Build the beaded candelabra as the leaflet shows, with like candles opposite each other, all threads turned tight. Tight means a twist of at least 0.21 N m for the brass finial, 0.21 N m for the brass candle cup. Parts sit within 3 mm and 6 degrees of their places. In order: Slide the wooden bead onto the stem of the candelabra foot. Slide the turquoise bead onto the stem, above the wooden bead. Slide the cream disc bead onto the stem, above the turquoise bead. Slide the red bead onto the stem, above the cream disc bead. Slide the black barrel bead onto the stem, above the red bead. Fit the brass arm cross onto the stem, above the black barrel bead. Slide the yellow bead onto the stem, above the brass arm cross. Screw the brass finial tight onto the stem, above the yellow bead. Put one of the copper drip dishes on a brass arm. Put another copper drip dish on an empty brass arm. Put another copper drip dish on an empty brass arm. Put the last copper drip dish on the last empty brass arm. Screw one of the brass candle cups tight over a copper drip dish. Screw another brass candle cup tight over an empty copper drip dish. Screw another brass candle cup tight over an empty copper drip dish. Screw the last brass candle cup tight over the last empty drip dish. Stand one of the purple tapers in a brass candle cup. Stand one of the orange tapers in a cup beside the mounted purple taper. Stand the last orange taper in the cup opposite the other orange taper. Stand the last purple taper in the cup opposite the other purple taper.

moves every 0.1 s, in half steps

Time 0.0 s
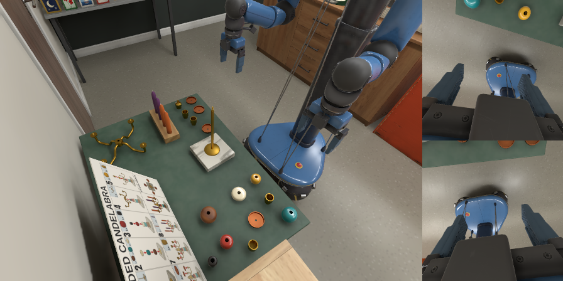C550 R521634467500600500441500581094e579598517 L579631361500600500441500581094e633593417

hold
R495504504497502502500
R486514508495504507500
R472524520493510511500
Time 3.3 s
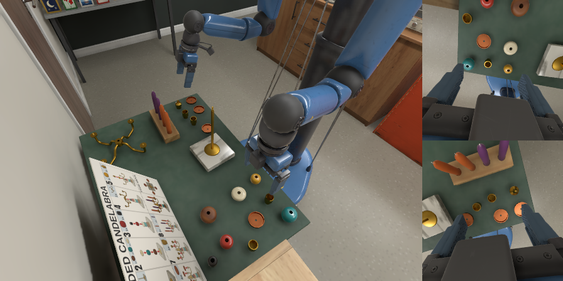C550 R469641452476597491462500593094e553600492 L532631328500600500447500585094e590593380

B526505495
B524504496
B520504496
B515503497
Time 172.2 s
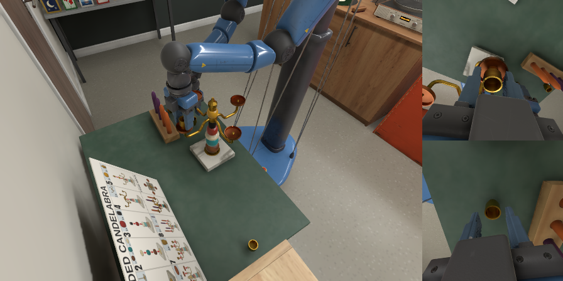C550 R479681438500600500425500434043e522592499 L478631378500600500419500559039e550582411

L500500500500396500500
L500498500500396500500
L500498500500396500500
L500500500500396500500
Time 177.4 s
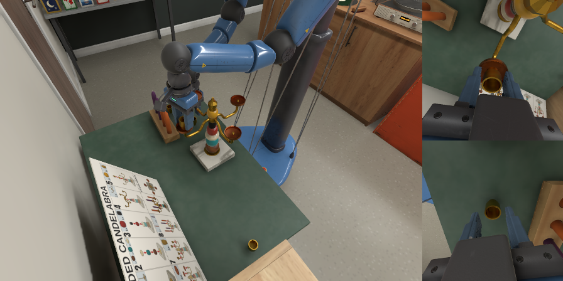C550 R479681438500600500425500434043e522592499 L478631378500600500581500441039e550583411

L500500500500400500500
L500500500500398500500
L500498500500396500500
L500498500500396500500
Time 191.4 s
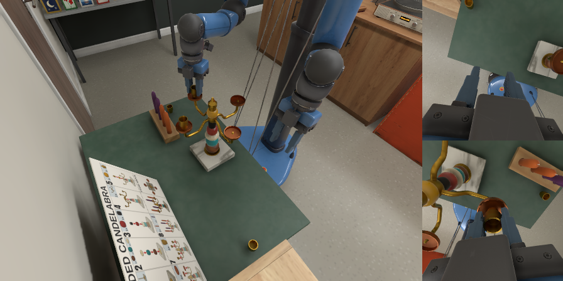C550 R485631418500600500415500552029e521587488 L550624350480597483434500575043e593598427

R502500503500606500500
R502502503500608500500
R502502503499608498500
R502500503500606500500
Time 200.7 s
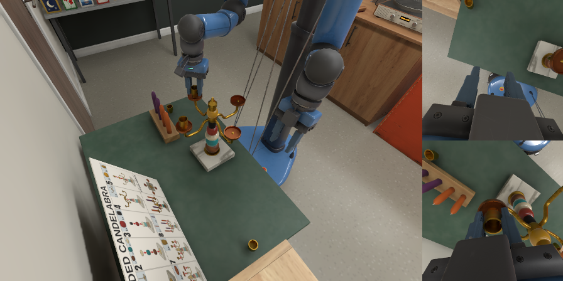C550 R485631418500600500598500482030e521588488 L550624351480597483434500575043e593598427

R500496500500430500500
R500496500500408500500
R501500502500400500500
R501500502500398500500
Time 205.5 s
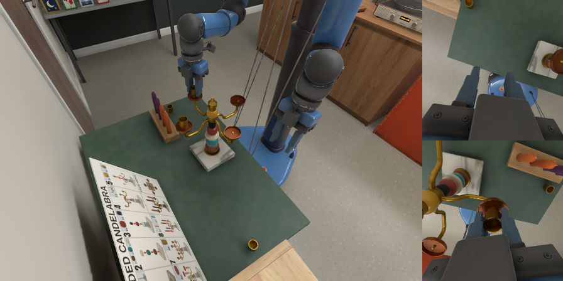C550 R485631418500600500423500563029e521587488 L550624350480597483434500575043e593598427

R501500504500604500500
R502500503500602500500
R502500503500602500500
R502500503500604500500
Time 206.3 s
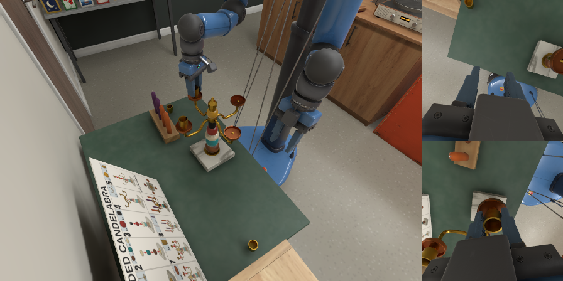C550 R485631418500600500564500577029e521588488 L550624351480597483434500575043e593598427

R503500500500602500500
R503500500500602500500
R502500499500604500500
R500500500500600500500
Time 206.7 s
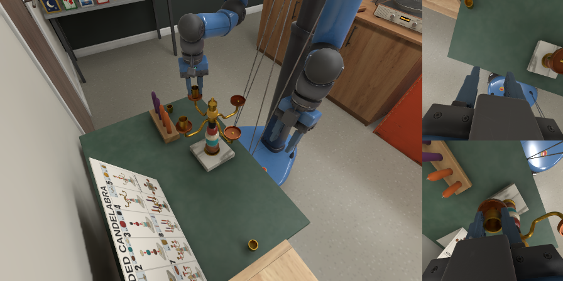C550 R485631418500600500599500510029e521588488 L550624351480597483434500575043e593598427

R500500500500582500500
R500500500500562500500
R500500500500534500500
hold
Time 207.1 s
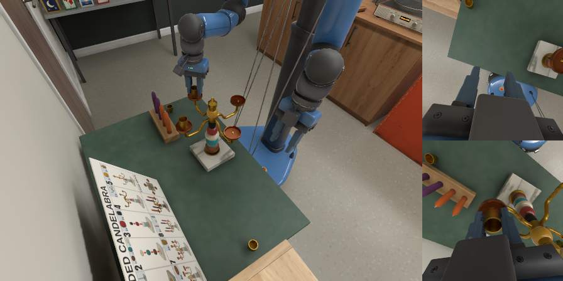C550 R485631418500600500596500472029e521588488 L550624351480597483434500575043e593598427

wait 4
R500502500
hold
hold
R500502500500482500510
R500502500500458500500
R500502500500430500500
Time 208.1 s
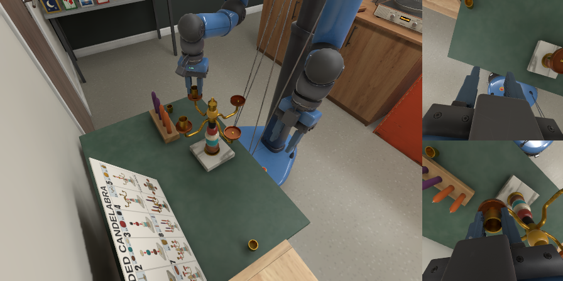C550 R485631418500600500599500487029e521588488 L550624351480597483434500575043e593598427

R500504500500406500500
R500504500500396500500
R500500500500396500500
R500500500500398500500
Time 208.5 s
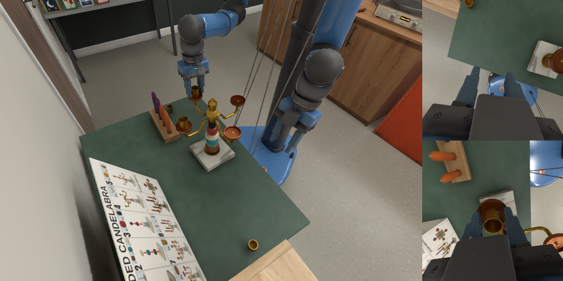C550 R485631418500600500582500558039e521588488 L550624351480597483434500575043e593598427

R500500500500398500500
R500500500500396500500
R500500500500396500500
R501500502500398500500
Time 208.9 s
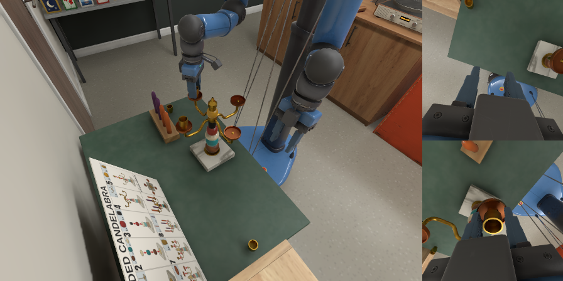C550 R485631418500600500517500599039e521588488 L550624351480597483434500575043e593598427

R501500502500398500500
R500500500500396500500
R500500500500396500500
R500498500500396500500
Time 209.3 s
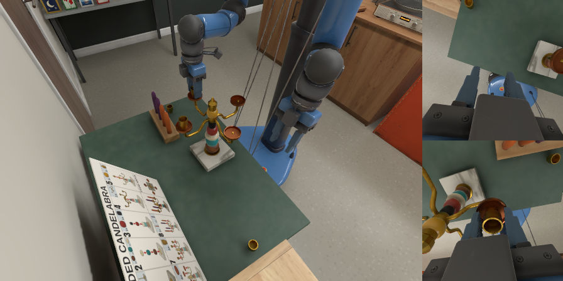C550 R485632418500600499442500582039e521588488 L550624351480597483434500575043e593598427

R500498500500398500500
R500500500501398502500
R500500500501396502500
R500500500500396500500
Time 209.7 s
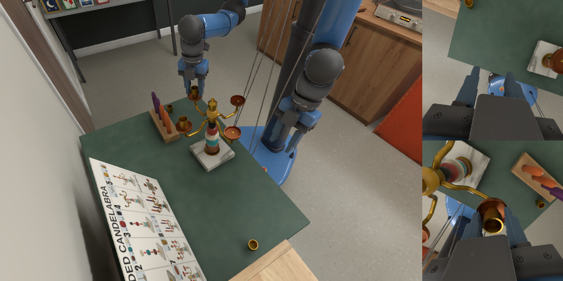C550 R485632418500600500401500517039e521588488 L550624351480597483434500575043e593598427

R501500502500398500500
R501500502500398500500
R500498500500396500500
R500498500500396500500
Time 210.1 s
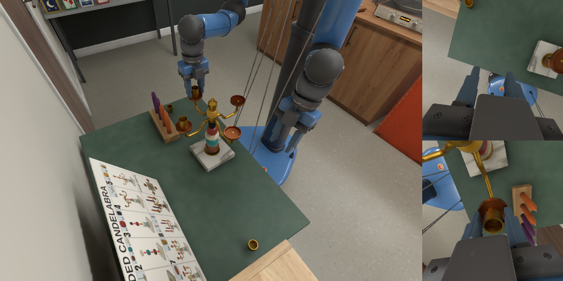C550 R485631418500600500418500442039e521588488 L550624351480597483434500575043e593598427

R500500500500396500500
R500500500500396500500
R500500500500398500500
R500500500500398500500
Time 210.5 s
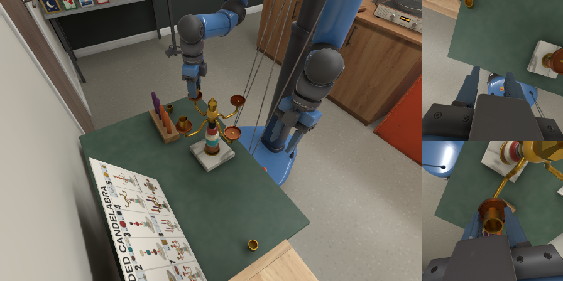C550 R485632418500600500483500401039e521587488 L550624351480597483434500575043e593598427

R500500500500396500500
R501498502498396501500
R501498502498400501480
R500500500500418500500
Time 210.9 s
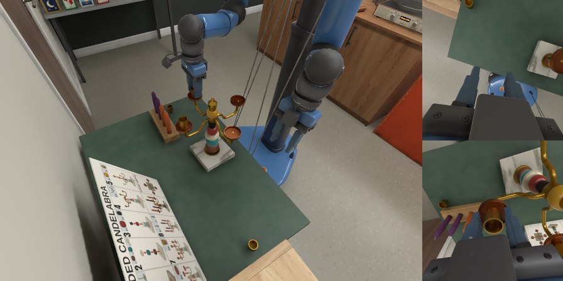C550 R485631418500600500558500418039e521588488 L550624351480597483434500575043e593598427

R500500500500442500500
R500500500500486500500
R500500500500530500500
R500500500500568500500
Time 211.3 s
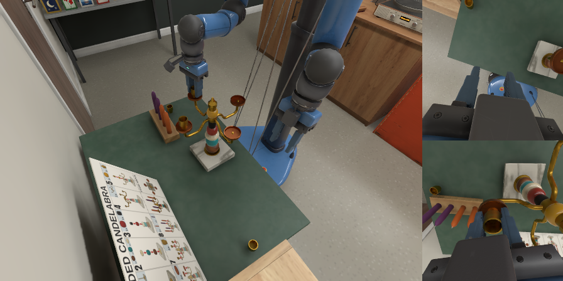C550 R485632418500600500568500427029e521588488 L550624351480597483434500575043e593598427

R500500500500592500500
R498500501500602500500
R498500501500604500500
R498500501500604500500
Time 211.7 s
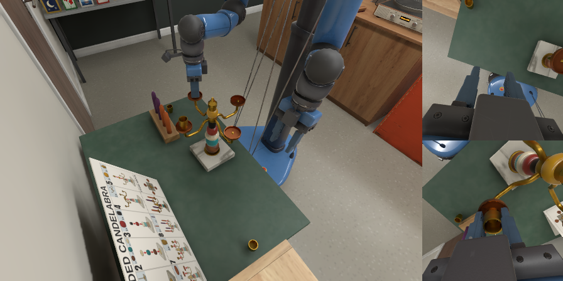C550 R485632418500600500501500400029e521588488 L550624351480597483434500575043e593598427

R498500501500604500500
R498500501500604500500
R498500501500604500500
R500500503500604500500
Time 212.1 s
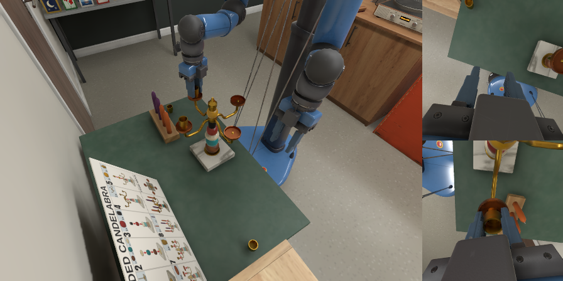C550 R485632418500600500430500429029e521588488 L550624351480597483434500575043e593598427

R500500503500604500500
R500500503500604500500
R500500503500602500500
R500500503500602500500
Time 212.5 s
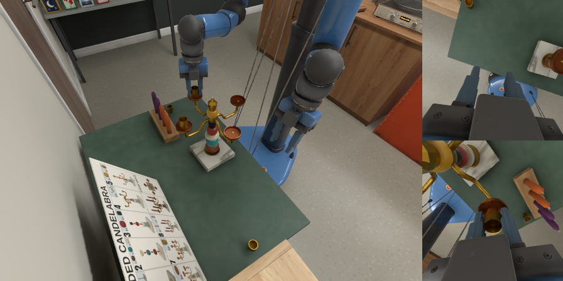C550 R485632418500600500400500500029e521588488 L550624351480597483434500575043e593598427

R500500503500604500500
R500500503500604500500
R501500502500604500500
R501500502500604500500
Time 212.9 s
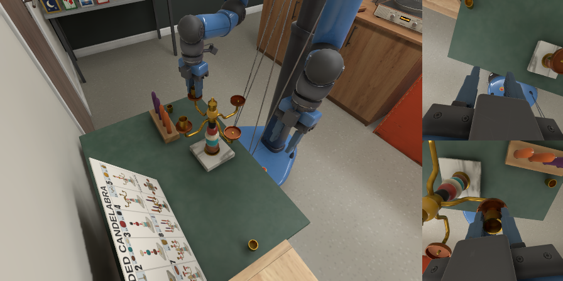C550 R485632418500600500429500571029e521588488 L550624351480597483434500575043e593598427

R501500502500604500500
R501500502500602500500
R501500502500602500500
R501500502500604500500
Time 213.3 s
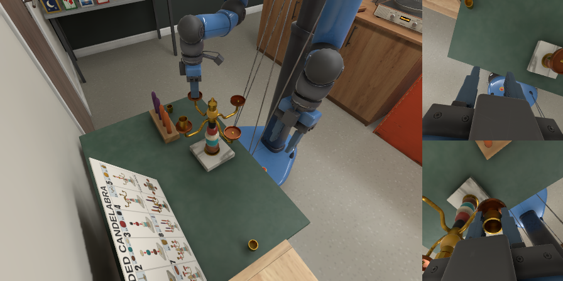C550 R485632418500600500500500600029e521588488 L550624351480597483434500575043e593598427

R501500502500604500500
R501500502500604500500
R501500502500604500500
R500500500500602500500
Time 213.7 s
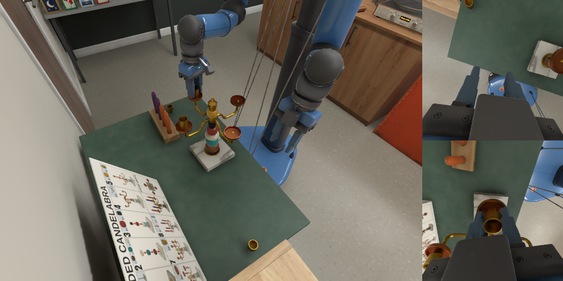C550 R485632418500600500571500570029e521588488 L550624351480597483434500575043e593598427

R500500500500602500500
R500500500500604500500
R500500500500600500500
R500500500500584500500
